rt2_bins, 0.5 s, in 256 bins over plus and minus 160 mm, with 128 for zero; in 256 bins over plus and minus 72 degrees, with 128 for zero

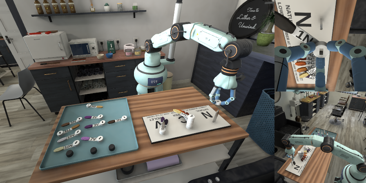R 667 124 166, 0 0 -100, 88 -48 0, 24, tips 0 -18 146, 19 11 146, -17 10 146. Base. Camera 1099 -373 567, -83 16 -53, 21 98 -3

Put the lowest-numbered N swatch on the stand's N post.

0 128 128 128 128 128 128 238 128 128 128 128 128 128 128 128 128 128 148 128
